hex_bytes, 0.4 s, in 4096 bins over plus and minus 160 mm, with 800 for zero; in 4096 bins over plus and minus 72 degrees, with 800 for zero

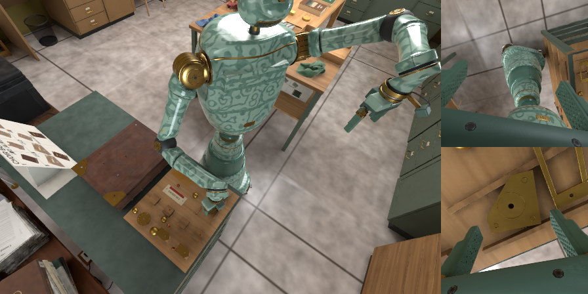R 52 962 302, 1 100 0, 78 0 63, 84. L 503 500 442, 0 100 -1, -91 0 -42, 110. Base. Camera 1008, 7 84 54, 100 -8 0

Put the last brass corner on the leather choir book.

7FA7F68BE8058087FF988800800800800800800000800800800
